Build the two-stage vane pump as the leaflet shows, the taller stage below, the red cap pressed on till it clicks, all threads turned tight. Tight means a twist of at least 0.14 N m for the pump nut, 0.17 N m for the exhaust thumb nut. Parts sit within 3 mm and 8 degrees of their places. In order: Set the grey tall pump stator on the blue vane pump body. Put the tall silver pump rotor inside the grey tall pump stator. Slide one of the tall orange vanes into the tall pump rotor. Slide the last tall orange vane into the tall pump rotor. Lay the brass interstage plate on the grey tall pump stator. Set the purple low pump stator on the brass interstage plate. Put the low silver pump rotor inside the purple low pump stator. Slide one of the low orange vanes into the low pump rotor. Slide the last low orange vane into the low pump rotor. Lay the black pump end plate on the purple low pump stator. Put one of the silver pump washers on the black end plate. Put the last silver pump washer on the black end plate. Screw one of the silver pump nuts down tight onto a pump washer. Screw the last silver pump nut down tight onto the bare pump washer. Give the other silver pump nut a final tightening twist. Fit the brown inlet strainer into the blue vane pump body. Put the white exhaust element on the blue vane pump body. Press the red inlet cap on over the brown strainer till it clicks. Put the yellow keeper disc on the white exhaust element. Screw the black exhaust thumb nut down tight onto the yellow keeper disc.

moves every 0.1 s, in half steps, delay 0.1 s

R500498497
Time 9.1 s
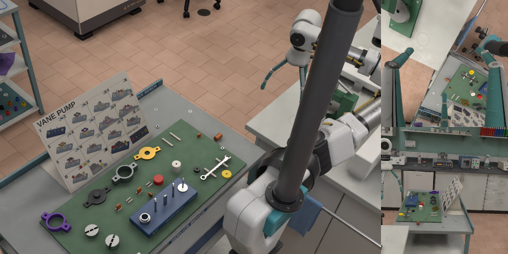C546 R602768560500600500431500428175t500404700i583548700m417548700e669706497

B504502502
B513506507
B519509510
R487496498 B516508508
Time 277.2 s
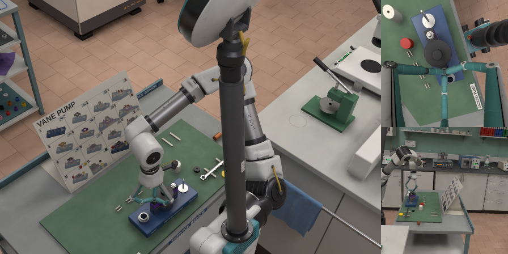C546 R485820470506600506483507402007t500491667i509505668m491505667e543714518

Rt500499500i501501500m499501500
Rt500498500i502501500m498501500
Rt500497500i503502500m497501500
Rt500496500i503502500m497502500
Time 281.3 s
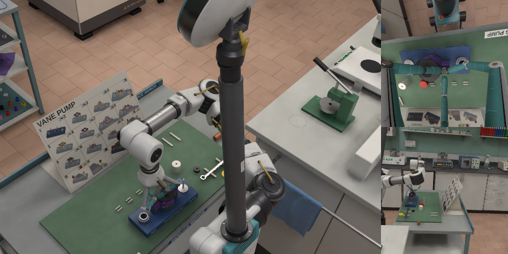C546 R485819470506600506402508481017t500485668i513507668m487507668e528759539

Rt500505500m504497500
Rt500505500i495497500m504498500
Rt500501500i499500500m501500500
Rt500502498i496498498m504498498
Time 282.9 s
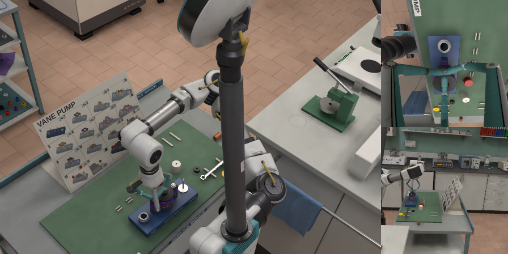C546 R485820470506600506484495598007t500492666i509505667m490506668e532746537

R502500496509646511500e521456487
R502500496508646509500t500502500m505496497
R502498496509646508500e521450482
R502498496509648508500
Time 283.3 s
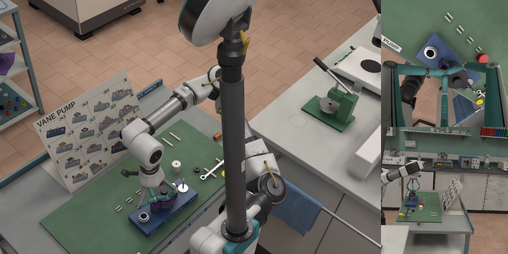C546 R485820470506600506561492579007t500492666i509505668m491506667e535739534

R500500497511648509500
R502500496511646509500e520450475
R499500496511646509500
R499500496511646509500
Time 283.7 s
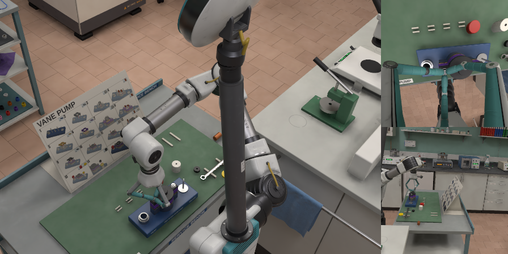C546 R485820470506600506599493509007t500492666i509505668m491505667e538731531

R499500496511646509500e520446467
R500500497509646511500
R500500497509646511500
R500500497509646511500e520446456
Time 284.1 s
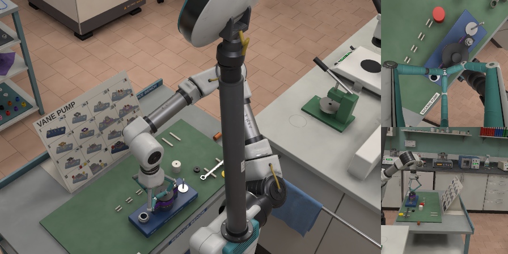C546 R485820470506600506575500434007t500492667i509505668m491505667e541722525

R500500497509646508500e512462468
R500500497509646508500e507480484
R500500497508640509500t500502499i495499498m503498499e505492493
R500500497506602508500t500501499i498500499m501500499
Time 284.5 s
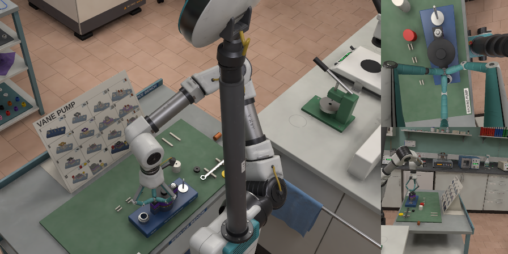C546 R485820470506600506503506400007t500491667i509504668m491505667e543714519

R500500497504558505500t500499500i501500500m500501500
Rt500498500i502501500m499501500
Rt500498500i503501500m498501500
Rt500497500i503502500m497501500
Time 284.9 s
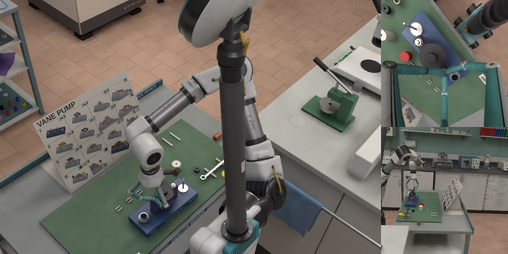C546 R485820470506600506460508409008t500491667i510505667m490505667e544713518

Rt500497500
Rt500497500m499501500
R500496497500492500500
R500494497497454497500t500499501
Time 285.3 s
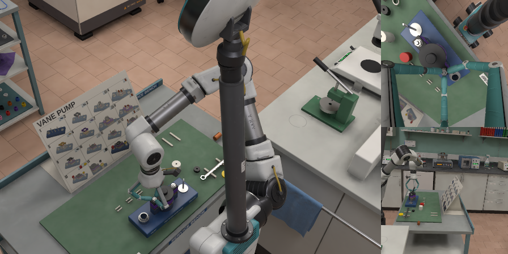C546 R485821470506600506459508409015t500487667i513507667m488506667e544713518

R500492497495410494500i500501500
R500492497494378492500
R499494498492362491500
R500496497492358491500e484558543
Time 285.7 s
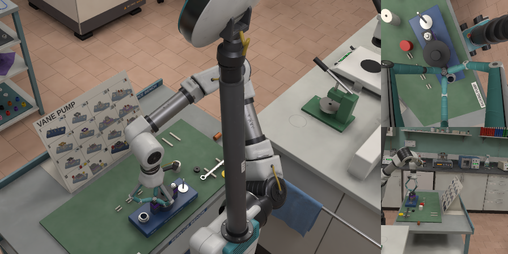C546 R485820470506600506496506400016t500486668i513507667m488507667e543718522

R500498497492356491500
R500498497492354491500
R500498497492354491500e482558534
R500498497492354491500
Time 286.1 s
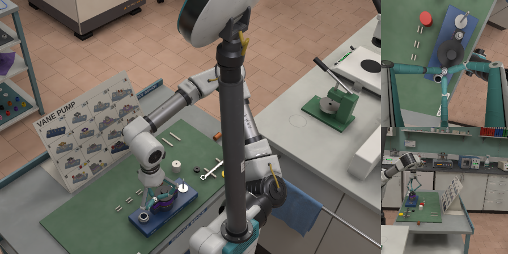C546 R485819470506600506569500428016t500486668i513508668m488507667e540727529

R500498497492354491500e484554527
R500498497492354491500
R499498498492354491500e487548522
R500498497492354491500
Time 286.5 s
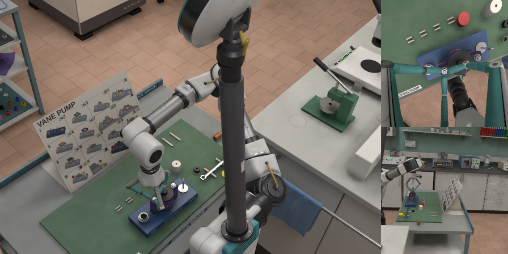C546 R485819470506600506599493511016t500486668i513508668m488507667e536738534

R500498497492354491500
R500500497491354489500e486552520
R500500497491354489500
R500498497492354491500
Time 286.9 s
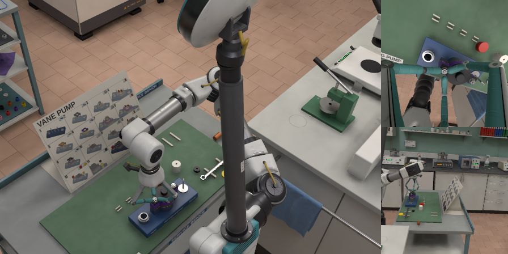C546 R485819470506600506567491574016t500486668i513508668m488507667e534743536

R500498497492354491500e488546513
R500498497492354491500
R500498497491354489500
R500498497491354489500e489542509
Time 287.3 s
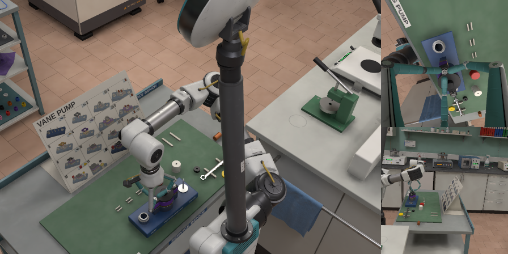C546 R485820470506600506492494599016t500486668i513508668m488507667e531751538

R500498497492354491500
R500498497492352491500e497522505
R500500497492352491500e500512503
R500498497492354491500
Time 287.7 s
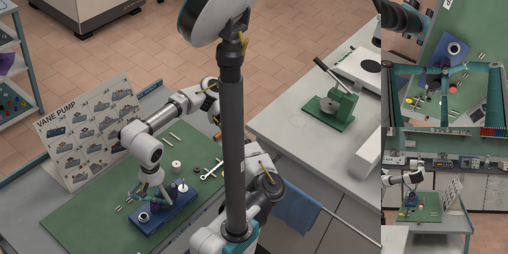C546 R485819470506600506422501562016t500486668i513508668m488507667e529757539

R500498497492362491500e507502505
R500498497494400492500e508490501
R500498497496442495500
hold
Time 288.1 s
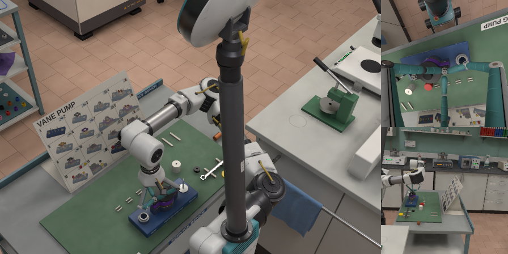C546 R485820470506600506401506492016t500486668i513508668m488507667e529757539

hold
hold
hold
hold
R500502497501512502500
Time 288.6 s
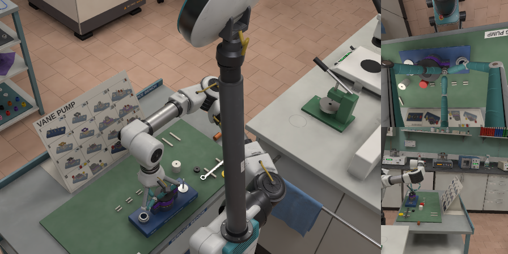C546 R485819470506600506402507481016t500486668i513508668m488507667e529756539

R500506497501520502500t500503500i498498500m502499500
R500506497501520502500t500505500i496497500m504498500
Rt500505500i496497500
Rt500505500i496498500m504498500
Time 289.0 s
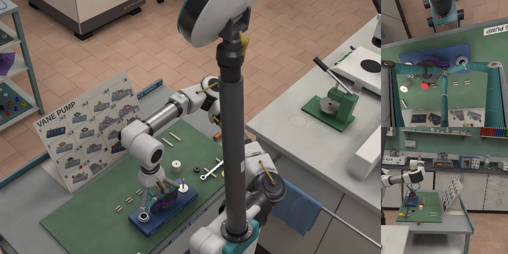C546 R485820470506600506401507489011t500489668i511506668m490506667e529756539

Rt500501499i499500499m501500499
Rt500502498i496498498m504498498
R500500497502508499500t500503498i495497497m505497497
R500500497504548502500
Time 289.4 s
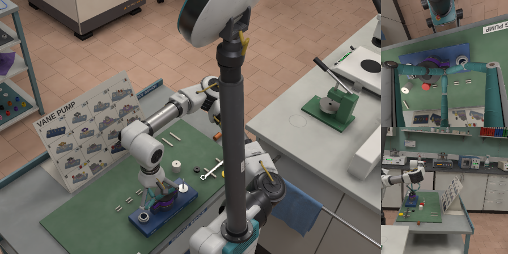C546 R485820470506600506401506491007t500492667i509505667m490506667e530756539

R500500497507594505500e514472498
R500500497508630509500
R500498497509648511500
R500500497509654511500e522458495
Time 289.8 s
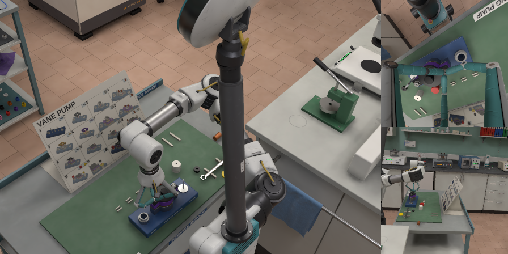C546 R485820470506600506405504531007t500492667i509505667m490505668e530752538

R500500497509656511500
R500500497511656509500e522454492
R500500497511656509500
R500500497511656509500e521450485
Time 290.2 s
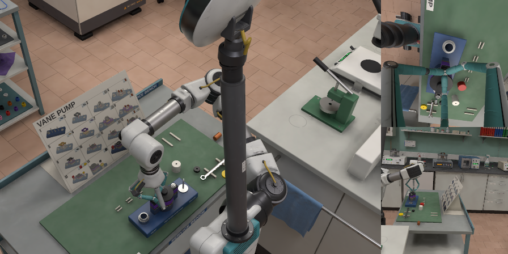C546 R485820470506600506461497592007t500493666i509506668m490506668e533745536

R500500497510656512500
R500500497510654512500
R500500497509654511500e522450479
R500500497511656509500
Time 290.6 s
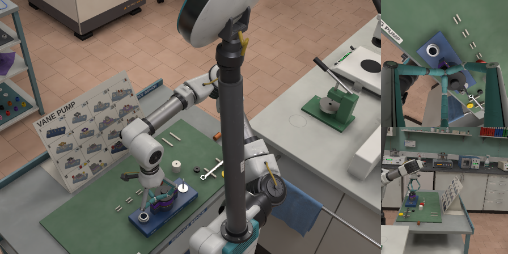C546 R485820470506600506546492589007t500493666i509505668m490506668e536736533

R502500496511656509500
R502500496511656509500e521444469
R502500496509656511500
R502500496509656511500
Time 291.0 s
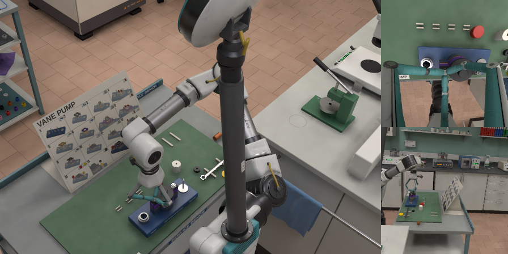C546 R485821470506600506597492522007t500493666i509505668m491506667e539728529

R502500496511656509500e522440458
R500500497511654509500
R499500496511654509500e514456464
R499500496511656509500e509476479
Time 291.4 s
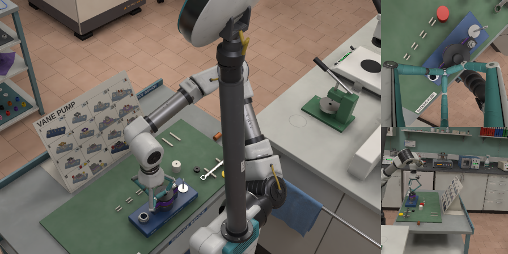C546 R485821470506600506580499440007t500492667i509505668m491505667e542718522

R500500497509656511500e505492493
R500500497511656509500e503496497
R500500497511648509500t500502499i496498497m504499498
R500500497508608506500t500501499i499499499m501500499
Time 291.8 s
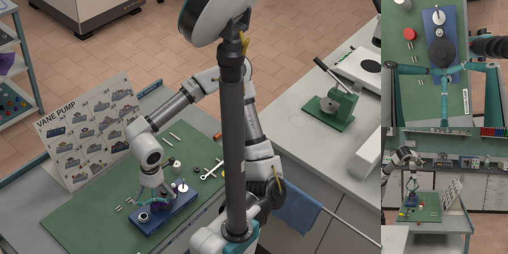C546 R485821470506600506506506400007t500492667i509505668m491505667e543714519

Rt500499500i501500500m499500500
Rt500498500i501501501m499501500
Rt500498500i502502500m498501500
Rt500497500i503502500m497502500
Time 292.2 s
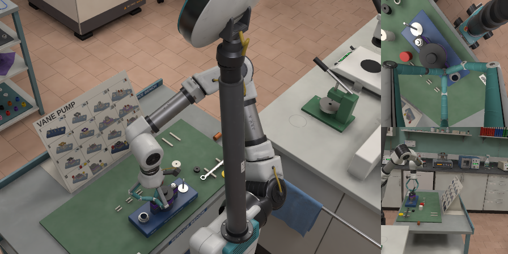C546 R485821470506600506460508409008t500491666i510505667m490505667e544712516

Rt500496500
hold
R500496497500494500500t500498501
R500494497497456497500
